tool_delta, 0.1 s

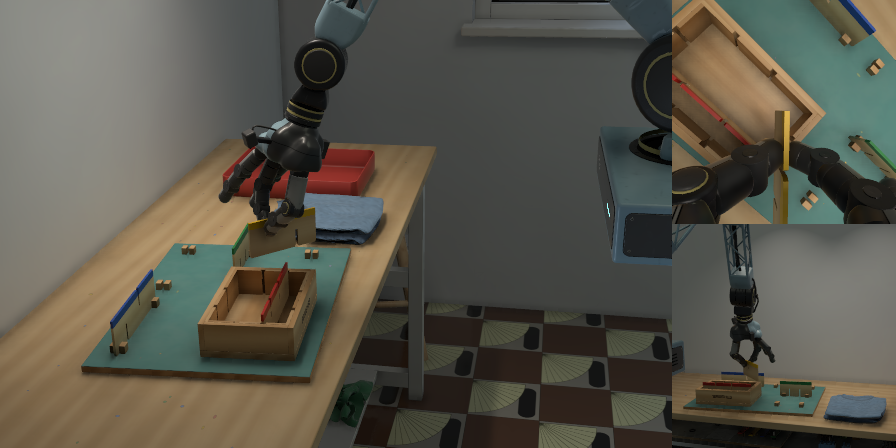R -127 580 1519, -34 94 -5, -54 -15 83, 0, tips 0 -12 175, 30 101 174, 0 9 178, -30 95 176. Camera 755, -1 36 93, 100 3 0

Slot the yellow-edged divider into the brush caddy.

R517487504496497512501t500519490i500498501m500470483r500500499
